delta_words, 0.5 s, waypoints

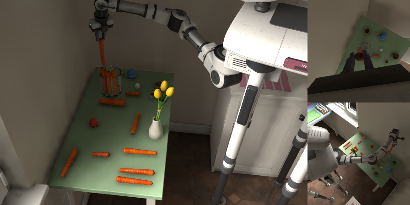R -250 824 1410, -14 97 20, 84 1 55, 24. Base. Camera 1161, 2 67 75, 100 -3 0

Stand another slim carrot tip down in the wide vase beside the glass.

R right 1 down 106 away 1 tipaway 0 close 5 B500500500
